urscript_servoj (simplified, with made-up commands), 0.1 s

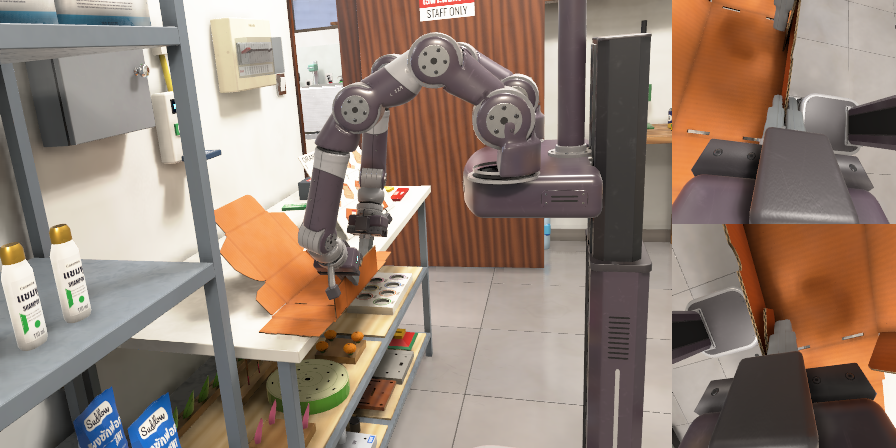R joints -2 55 26 91 -96 -26 16, 434 -78 819, 5 43 -90, 99 -11 0, 0. L joints 8 46 58 60 -113 -52 22, 417 75 837, -4 -73 -68, -100 3 2, 7. Torso joints 782. Base. Camera -29 1336 1339, 34 -90 -27, -94 -33 -9
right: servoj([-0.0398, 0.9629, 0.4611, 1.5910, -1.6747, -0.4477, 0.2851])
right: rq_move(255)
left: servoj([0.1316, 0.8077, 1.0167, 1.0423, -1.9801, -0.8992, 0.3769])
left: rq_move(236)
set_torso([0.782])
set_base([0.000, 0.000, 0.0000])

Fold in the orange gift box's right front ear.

right: servoj([-0.0243, 0.9562, 0.4124, 1.6167, -1.7498, -0.4536, 0.3529])
left: servoj([0.1294, 0.8069, 1.0157, 1.0432, -1.9793, -0.8950, 0.3825])
left: rq_move(255)
set_base([0.000, 0.000, -0.0001])
